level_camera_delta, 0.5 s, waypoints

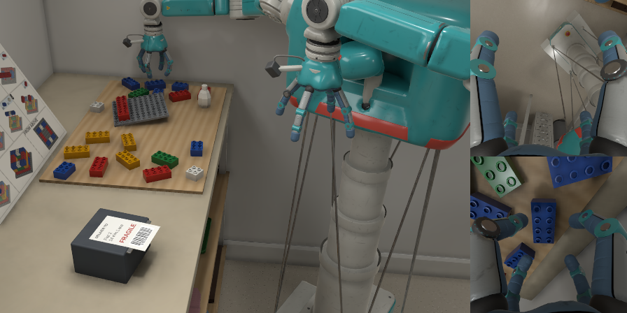R -238 675 1658, 1 100 -1, 33 0 95, 64, tips 0 -39 123, 38 0 123, 0 38 123, -39 0 123. L 164 452 892, 0 100 0, -83 0 56, 126, tips 0 73 123, 73 0 123, 0 -73 123, -73 0 123. Base. Camera 1541, 2 51 86, 100 -4 0

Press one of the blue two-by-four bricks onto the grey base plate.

R500527491501502500499t500502500i498500500m500498500r502500500 L500500500 B500500500
